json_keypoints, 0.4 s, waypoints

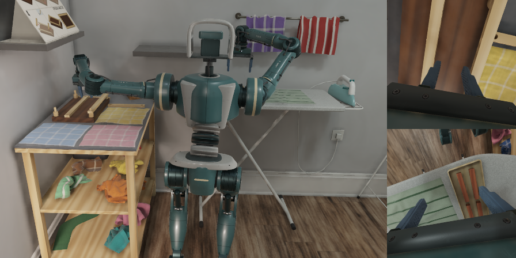R 389 -150 251, 0 0 -100, 0 100 0, 110. L 240 691 95, 21 2 -98, 10 -100 0, 44. Base. Camera -1487 -74 660, 92 8 -39, 10 -99 3
{"right": {"points": [388.7, -149.7, 371.0, 388.8, -214.6, 250.9, 388.7, -84.6, 251.0]}, "left": {"points": [215.5, 688.6, 212.3, 243.5, 659.5, 94.9, 237.2, 723.1, 95.0]}, "base": [0.0, 0.0, 0.000]}

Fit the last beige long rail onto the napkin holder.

{"right": {"points": [388.6, -149.8, 371.2, 388.6, -214.7, 251.2, 388.6, -84.7, 251.2]}, "left": {"points": [211.3, 732.3, 202.5, 238.7, 703.1, 84.9, 232.5, 766.8, 85.1]}, "base": [0.5, 0.7, 0.000]}
